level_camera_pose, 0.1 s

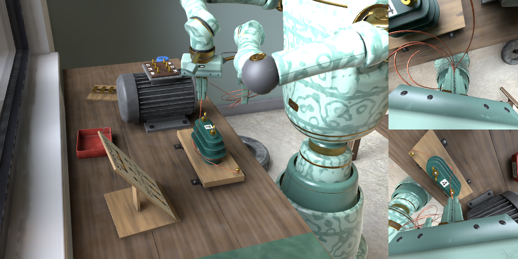R 24 499 1082, 1 99 15, -99 -1 11, 0. L 164 565 1189, 0 100 1, 20 -1 98, 2. Base. Camera 716, 0 49 87, 100 0 0
R506625521501599515401499511000 L541641547500600501520499598002 B500500500

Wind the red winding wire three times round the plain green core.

R505625521501599514401499511000 L541641547500600501519499598002
